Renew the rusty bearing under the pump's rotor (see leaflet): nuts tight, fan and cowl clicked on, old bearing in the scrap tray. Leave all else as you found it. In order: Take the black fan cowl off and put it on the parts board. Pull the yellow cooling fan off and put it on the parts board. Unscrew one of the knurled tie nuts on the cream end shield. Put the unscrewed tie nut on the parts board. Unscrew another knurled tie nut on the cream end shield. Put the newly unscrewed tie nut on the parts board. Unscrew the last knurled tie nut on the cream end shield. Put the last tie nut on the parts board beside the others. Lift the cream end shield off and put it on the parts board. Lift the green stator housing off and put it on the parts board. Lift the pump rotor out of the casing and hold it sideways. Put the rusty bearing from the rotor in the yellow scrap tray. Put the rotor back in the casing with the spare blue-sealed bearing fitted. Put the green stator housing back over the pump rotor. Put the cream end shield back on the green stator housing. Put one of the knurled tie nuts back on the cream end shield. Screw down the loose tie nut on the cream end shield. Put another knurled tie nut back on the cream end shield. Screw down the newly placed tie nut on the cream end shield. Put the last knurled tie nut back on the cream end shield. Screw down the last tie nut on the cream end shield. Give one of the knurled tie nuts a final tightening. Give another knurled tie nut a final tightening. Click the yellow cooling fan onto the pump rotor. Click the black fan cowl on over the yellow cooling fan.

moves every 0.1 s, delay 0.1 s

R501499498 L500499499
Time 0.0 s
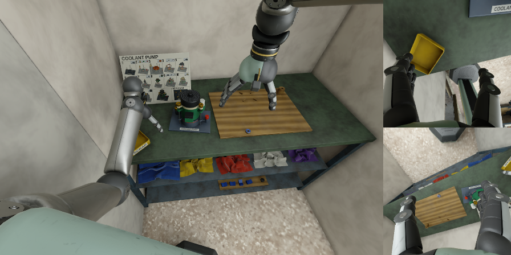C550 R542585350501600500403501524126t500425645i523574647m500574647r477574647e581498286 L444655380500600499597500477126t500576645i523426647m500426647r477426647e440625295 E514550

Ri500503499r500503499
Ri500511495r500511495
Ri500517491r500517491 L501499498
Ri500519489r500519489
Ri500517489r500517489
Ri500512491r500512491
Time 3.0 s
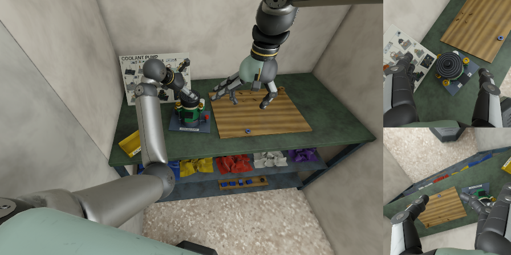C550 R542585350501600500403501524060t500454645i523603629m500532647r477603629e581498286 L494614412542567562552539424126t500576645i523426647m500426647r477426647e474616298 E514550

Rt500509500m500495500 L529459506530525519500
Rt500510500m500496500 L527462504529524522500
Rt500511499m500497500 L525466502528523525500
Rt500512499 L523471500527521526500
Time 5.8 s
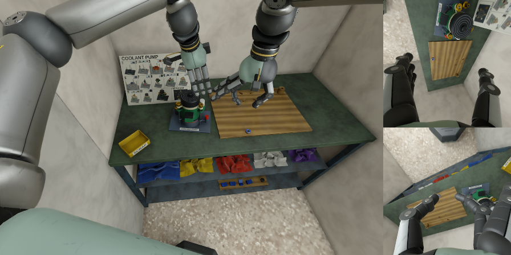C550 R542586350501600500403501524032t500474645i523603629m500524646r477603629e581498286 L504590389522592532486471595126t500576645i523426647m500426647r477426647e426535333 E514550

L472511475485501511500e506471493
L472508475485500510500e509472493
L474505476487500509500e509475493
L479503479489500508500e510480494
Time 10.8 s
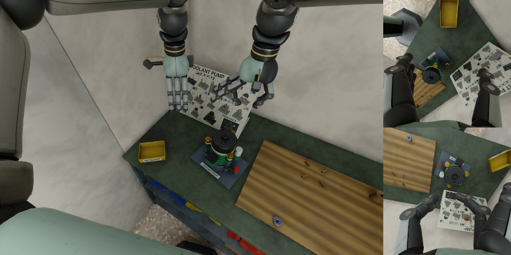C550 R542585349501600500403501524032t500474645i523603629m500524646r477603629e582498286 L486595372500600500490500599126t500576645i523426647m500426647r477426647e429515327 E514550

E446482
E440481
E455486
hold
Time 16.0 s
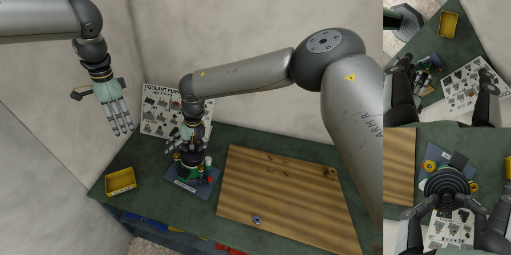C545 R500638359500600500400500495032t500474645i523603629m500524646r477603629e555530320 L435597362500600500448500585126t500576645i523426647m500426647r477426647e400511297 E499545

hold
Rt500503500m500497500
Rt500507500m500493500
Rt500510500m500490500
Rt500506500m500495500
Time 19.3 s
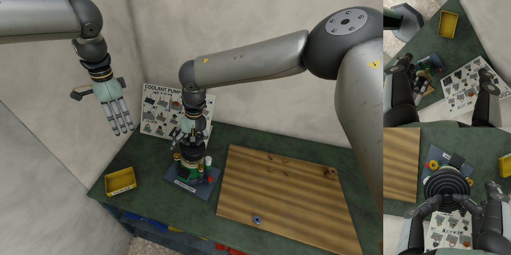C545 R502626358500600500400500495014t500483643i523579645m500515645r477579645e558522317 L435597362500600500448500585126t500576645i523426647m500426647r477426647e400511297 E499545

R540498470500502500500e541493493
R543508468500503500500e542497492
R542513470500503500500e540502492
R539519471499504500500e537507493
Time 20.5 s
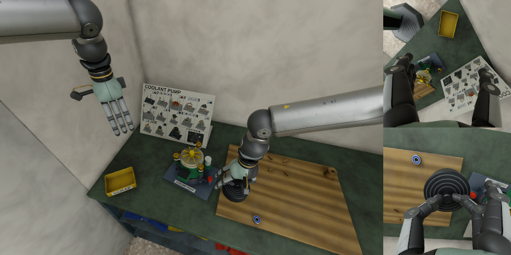C545 R544654327499600500400499509014t500483643i523579645m500515645r477579645e603542309 L435597362500600500448500585126t500576645i523426647m500426647r477426647e400511298 E499545

R504540495500501500500e501535500
R501531497e496525502
R500520499e495516502
R500513499
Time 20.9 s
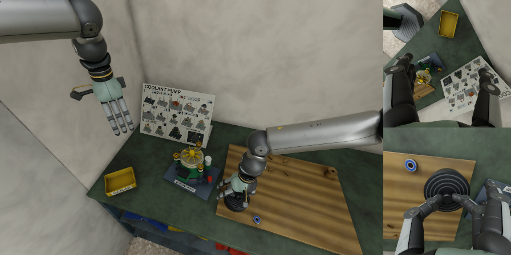C545 R546672325499600499401500512014t500483643i523579645m500515645r477579645e605556309 L435597362500600500448500585126t500576645i523426647m500426647r477426647e400510297 E499545

R500508498
hold
hold
hold
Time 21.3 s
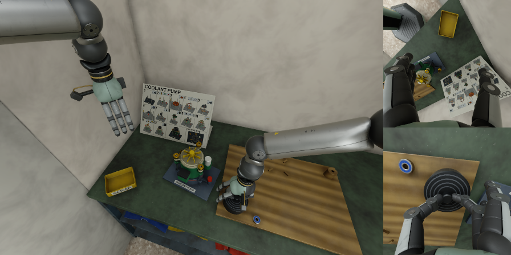C545 R546676325499600499401499511014t500483643i523579645m500515645r477579645e604559310 L435597362500600500448500585126t500576645i523426647m500426647r477426647e400511298 E499545

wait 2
R499499500
hold
R499499499
hold
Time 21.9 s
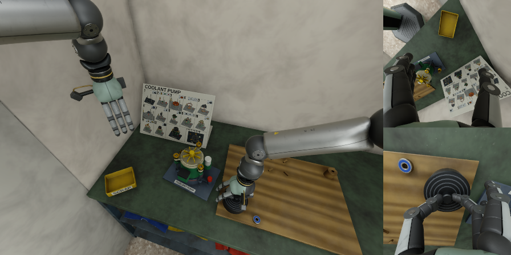C545 R546676325499600499401499511014t500483643i523579645m500515645r477579645e604559310 L435597362500600500448500585126t500576645i523426647m500426647r477426647e400511298 E499545

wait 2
R500500499
R500501499
R500502499
R500499499
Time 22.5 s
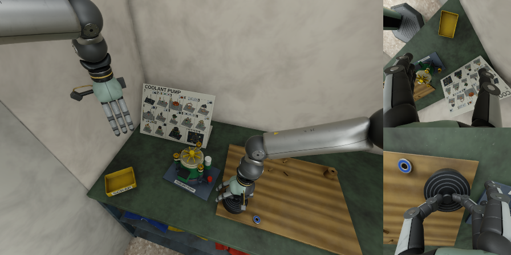C545 R546676325499600499401499511014t500483643i523579645m500515645r477579645e604560310 L435597362500600500448500585126t500576645i523426647m500426647r477426647e400511298 E499545

hold
hold
hold
hold
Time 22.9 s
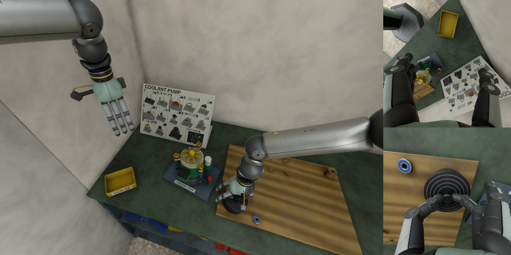C545 R546676325499600499401499511014t500483643i523579645m500515645r477579645e604560310 L435597362500600500448500585126t500576645i523426647m500426647r477426647e400511298 E499545

hold
Rt500518492m500472486
Rt500499500m500499500
Rm500500501
Rm500501500
Rt500500499
Rm500500499
Rt500498500m500502500
Rt500498500m500502500
Rt500498500
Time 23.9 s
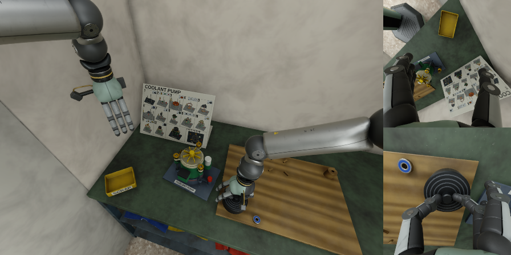C545 R546676325499600499401499511021t500480644i523579645m500519646r477579645e604559310 L435597362500600500448500585126t500576645i523426647m500426647r477426647e400511298 E499545

Rt500498500
hold
Rt500499500
R500499499t500501500
Rt500501500
R500494499t500500501i500505497m500501500r500505497
R500486499t500499501i500513492m500502500r500513492
R500475500t500498501i500514492r500514492
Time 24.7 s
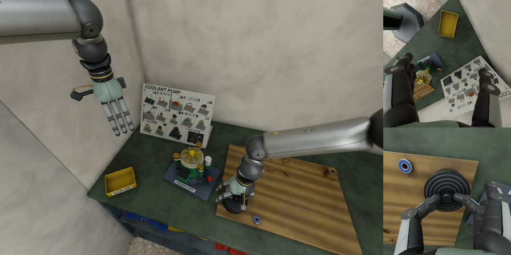C545 R546675325499600499401499511024t500479644i523580645m500520646r477580645e604559310 L435597362500600500448500585126t500576645i523426647m500426647r477426647e400511298 E499545

R498463501t500498501i500513491r500513491
R494456503i500512491r500512491
R489453507i500509493r500509493e494471503
R483455512t500499500
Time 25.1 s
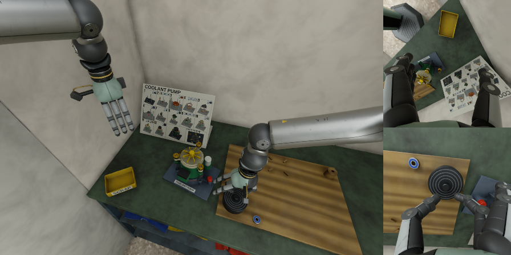C545 R545661326499600500401499512027t500477645i523595635m500522646r477595635e606551308 L435597362500600500448500585126t500576645i523426647m500426647r477426647e400511298 E499545

R476459517i500503497m500501501r500503497
R470466521500499500500
R465472525
R463480526i500504496r500504496
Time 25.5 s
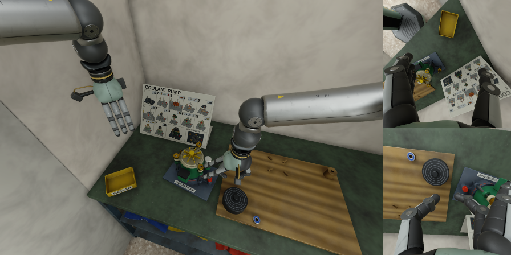C545 R535644333499600500401499511029t500476645i523600631m500523647r477600631e599541312 L435597363500600500448500585126t500576645i523426647m500426647r477426647e400511298 E499545

R461485527500499500500i500504496r500504496e455493516
R460490528i500504496r500504496e452496515
R459495528i500504496r500504496e452500513
R462500526i500504496r500504496
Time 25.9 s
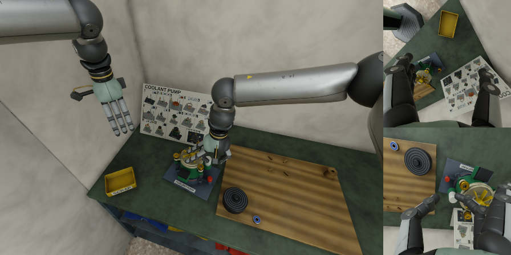C545 R518636346500600500400500510029t500476645i523599632m500523647r477599632e581537318 L435597362500600500448500585126t500576645i523426647m500426647r477426647e400511297 E499545

R465502525i500504496r500504496
R472503520
R481503513500499500500
R490502507
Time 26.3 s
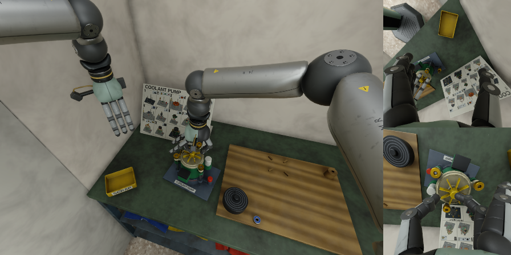C545 R503637357500600500400500510029t500476645i523598633m500523647r477598633e563539322 L435597362500600500448500585126t500576645i523426647m500426647r477426647e400511297 E499545

R497500502i500504496r500504496
hold
hold
hold
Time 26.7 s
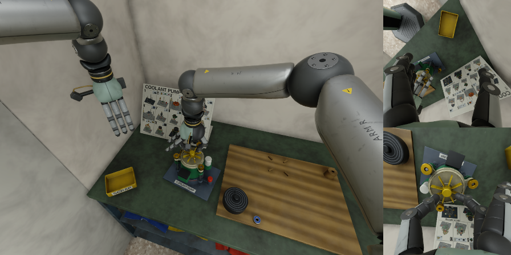C545 R500638359500600499400500509029t500476645i523598633m500523647r477598633e559540322 L435597362500600500448500585126t500576645i523426647m500426647r477426647e400511297 E499545

Ri500504496r500504496
R502499499
hold
hold
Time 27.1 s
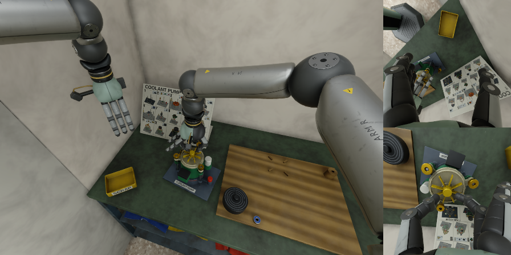C545 R500638359500600500400500509029t500476645i523598633m500523647r477598633e559540322 L435597362500600500448500585126t500576645i523426647m500426647r477426647e400511297 E499545

Ri500506494r500506494
hold
R501500499
R500505498i500504496r500504496
R500510498
R500512498
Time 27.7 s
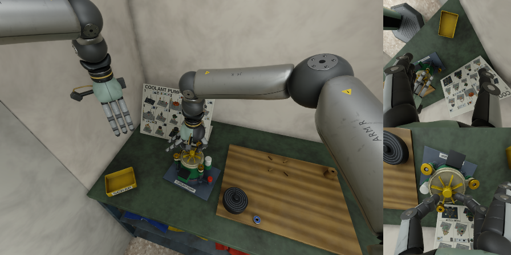C545 R500639359500600500400500509029t500476645i523599632m500523647r477599632e559541322 L435597362500600500448500585126t500576645i523426647m500426647r477426647e400511297 E499545

R501512498
R501507499
R501501499501500500500i500504496r500504496
hold
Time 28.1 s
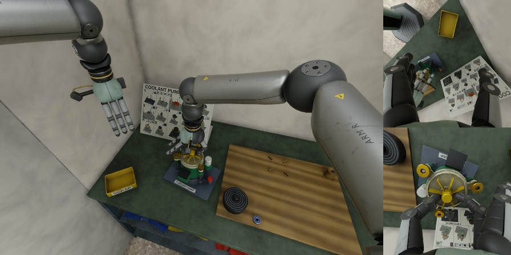C545 R500643359500600500400500509029t500476645i523598633m500523647r477598633e558544322 L435597362500600500448500585126t500576645i523426647m500426647r477426647e400511297 E499545

hold
Rt500502500m500497500
Rt500505500m500494500
Rt500508500m500491500
Rt500505500m500494500
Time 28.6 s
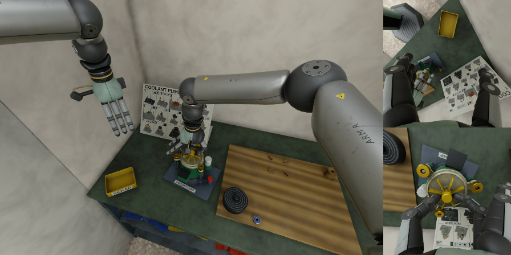C545 R500643359500600500400500509026t500477645i523598633m500521647r477598633e559544322 L435597362500600500448500585126t500576645i523426647m500426647r477426647e400511297 E499545

Rt500502500m500494499
Rt500507497i500504497m500488495r500504497
Rt500521490i500501499m500468482r500501499
Rt500533481i500498502m500453466r500498502
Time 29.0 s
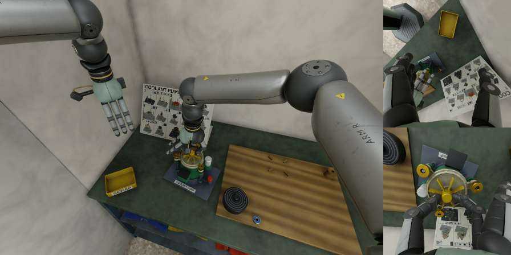C545 R500643359500600500400500509018t500481645i523599632m500516647r477599632e559544322 L435597362500600500448500585126t500576645i523426647m500426647r477426647e400511297 E499545

Rt500535479i500494505m500451462r500494505
R502499498i500494505r500494505
Ri500494505r500494505
Ri500494504r500494504
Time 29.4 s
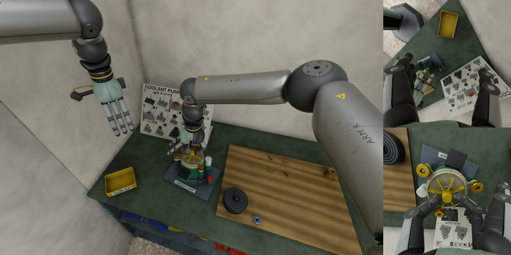C545 R500644359499600500400499509015t500483644i523595636m500515646r477595636e559544322 L435597362500600500448500585126t500576645i523426647m500426647r477426647e400511297 E499545

hold
Ri500497502r500497502
Ri500495503r500495503
hold
hold
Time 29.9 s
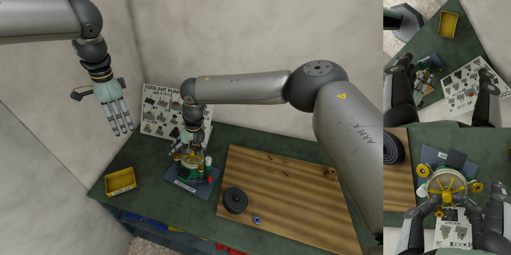C545 R500644359499600500400499509015t500483644i523587641m500515646r477587641e559544322 L435597362500600500448500585126t500576645i523426647m500426647r477426647e400511297 E499545

hold
R501498498i500498501r500498501
R501497498
hold
Ri500498501r500498501
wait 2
R501495498i500498501r500498501
R501492498
R501490498
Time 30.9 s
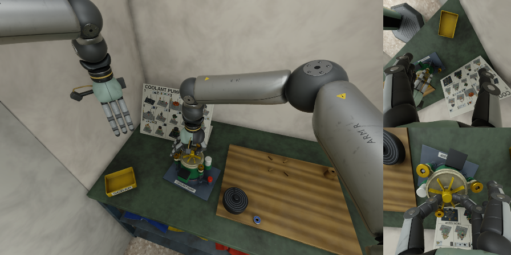C545 R500643359499600500400499509015t500483644i523582643m500516646r477582643e559544322 L435597362500600500448500585126t500576645i523426647m500426647r477426647e400511297 E499545

R501487499
R502487498t500528485i500498501m500455469r500498501
R504484499t500522489i500496502m500462477r500496502
R517484498500503500500t500517493i500495502m500469484r500495502e512489498
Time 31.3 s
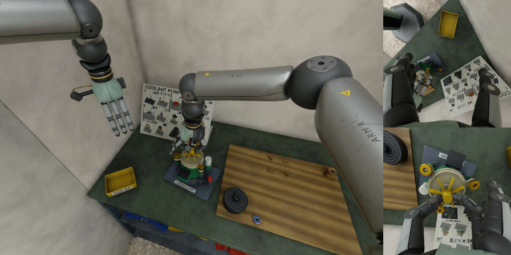C545 R500639359500600500400500509014t500484643i523581644m500516646r477581644e559541322 L435597362500600500448500585126t500576645i523426647m500426647r477426647e400511297 E499545

R532487495500507500500t500514495i500497501m500473487r500497501e529488496
R545496492500511500500i500499500r500499500
R552506491500514500500
R553514491499517500500
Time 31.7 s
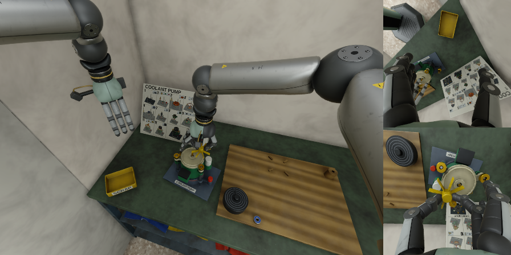C545 R512634357500600501402500518016t500482644i523577646m500516646r477577646e572537320 L435597362500600500448500585126t500576645i523426647m500426647r477426647e400511297 E499545

R552517491499519499500
R550519491500521499500
R550520492500522500500e537511486
R549521492500523500500
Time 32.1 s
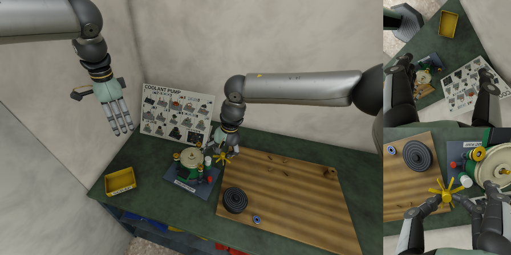C545 R534641354500600500411500545016t500482644i523577645m500516646r477577645e591542316 L435597362500600500448500585126t500576645i523426647m500426647r477426647e400511297 E499545

R548522492500523500500
R547524491500523500500
R547525492500522499500
R546526492500521499500
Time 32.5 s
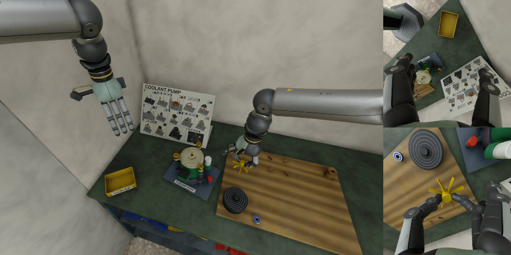C545 R555652351499600500432500573016t500482644i523577645m500516646r477577645e607548308 L435597362500600500448500585126t500576645i523426647m500426647r477426647e400511297 E499545

R546528492501520500500e523514483
R543530492501518500500
R540531493500515500500
R534534493500512500500
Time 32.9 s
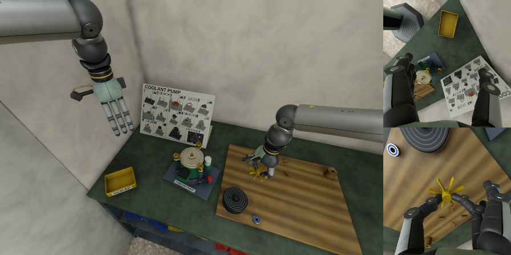C545 R575664348500600500457499590016t500482644i523577645m500515646r477577645e617555300 L435597362500600500448500585126t500576645i523426647m500426647r477426647e400511297 E499545

R526534494500509499500
R513528496
R503520499501501500500
R499513500t500516493
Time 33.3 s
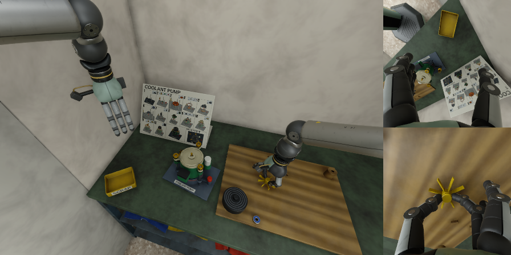C545 R586679347500600500470501595016t500482644i523577645m500515646r477577645e619562297 L435597362500600500448500585126t500576645i523426647m500426647r477426647e399511298 E499545

R498508499
hold
R499500498
hold
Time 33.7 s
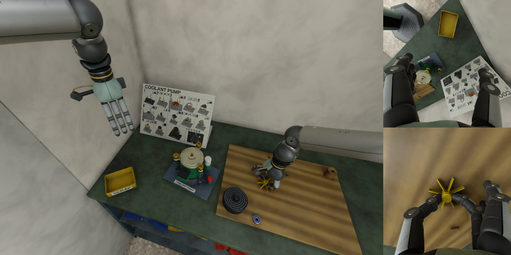C545 R586683347500600501470499595016t500482644i523577645m500516646r477577645e619565297 L435597362500600500448500585126t500576645i523426647m500426647r477426647e400511298 E499545

hold
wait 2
R499499499
R498499499
hold
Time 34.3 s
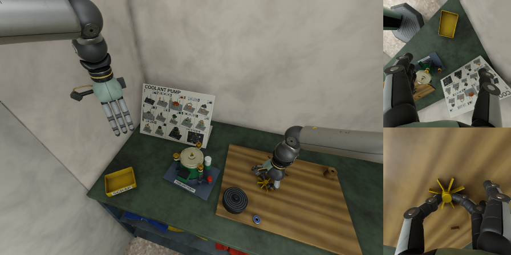C545 R586683347500600501470499595016t500482644i523577645m500516646r477577645e619565297 L435597362500600500448500585126t500576645i523426647m500426647r477426647e400511298 E499545

hold
hold
hold
R500501499e496500504
R500502499e496499504
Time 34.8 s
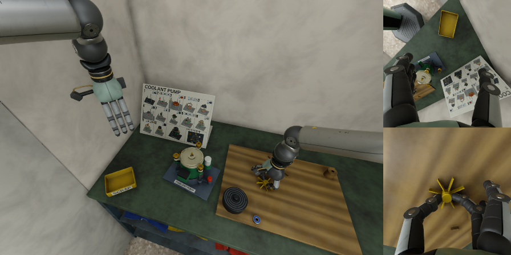C545 R585683347500600501470499595016t500482644i523577645m500516646r477577645e618565297 L435597362500600500448500585126t500576645i523426647m500426647r477426647e400511298 E499545

R500499499t500518492m500471485e497501503
Rt500522490m500467482e499503500
hold
hold
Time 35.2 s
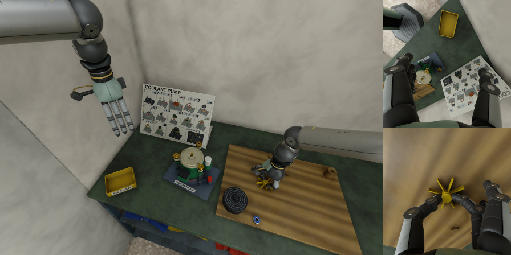C545 R585684347500600501469499595016t500482644i523577645m500515646r477577645e618565297 L435597363500600500448500585126t500576645i523426647m500426647r477426647e400511298 E499545

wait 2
Rt500521491m500468483
Rt500510496m500484493
Rt500499500m500499500
Rm500501500
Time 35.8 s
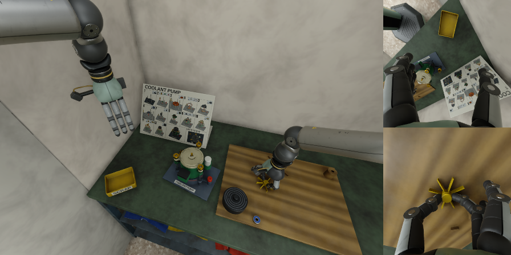C545 R586684347500600501469499595016t500482644i523577645m500516646r477577645e618565297 L435597362500600500448500585126t500576645i523426647m500426647r477426647e400511298 E499545

Rt500499500
Rm500501500
R499499499t500499500m500501500
Rt500496500m500504500
Rt500495500
Rt500497500i500502499r500502499
Rt500499500i500513493m500502500r500513493
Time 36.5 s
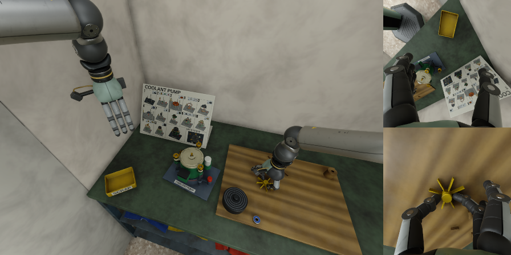C545 R585684347500600501470499595025t500478645i523577645m500520647r477577645e618565297 L435597362500600500448500585126t500576645i523426647m500426647r477426647e400511298 E499545

Ri500516491r500519489
Ri500516490r500519488
Ri500513491r500513491
Ri500510492r500508494
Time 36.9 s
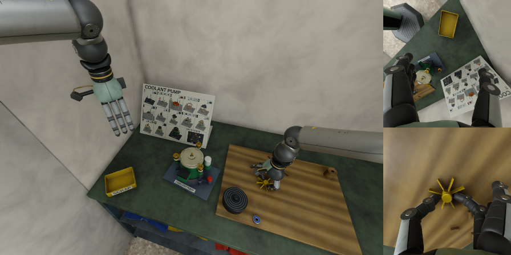C545 R585684347500600501470499595028t500476645i523591638m500522647r477594636e618565297 L435597362500600500448500585126t500576645i523426647m500426647r477426647e400511298 E499545

R500493499i500507494r500505496
R500485499t500499500
R492476502
R479469506i500502499r500501499
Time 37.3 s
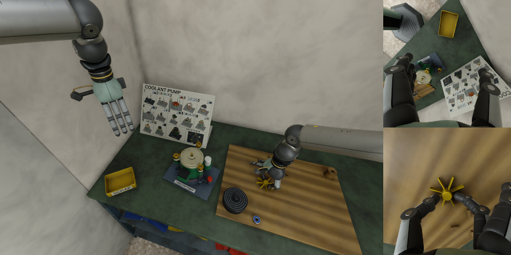C545 R586681347500600500470499595028t500476645i523601630m500522647r477602630e619564297 L435597362500600500448500585126t500576645i523426647m500426647r477426647e400511297 E499545

R468469510500501500500
R460471514e477489523
R456474515499501500500e471489526
R455476515e469492525
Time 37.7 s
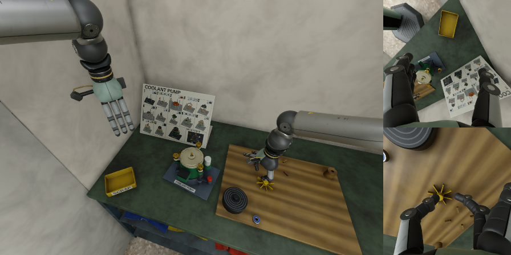C545 R573668351500600501471499596029t500475645i523603629m500522647r477602629e615559302 L435597363500600500448500585126t500576645i523426647m500426647r477426647e399511298 E499545

R455478515500501500500e468494523
R455479515e465494523
R454479515500501500500
R454480514500502500500
